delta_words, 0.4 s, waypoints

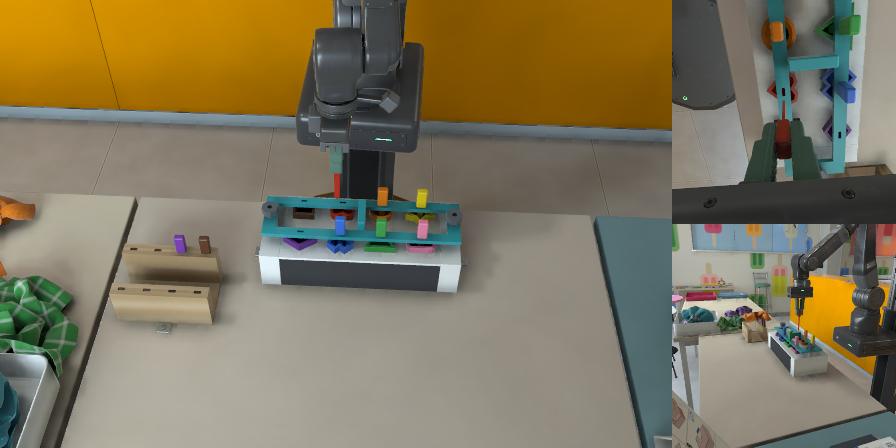R -2 920 980, 0 100 0, -6 0 -100, 11. Base. Camera 1125, 0 74 67, 100 0 0

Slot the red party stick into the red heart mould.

R right 11 down 8 near 1 close 3 B500500500
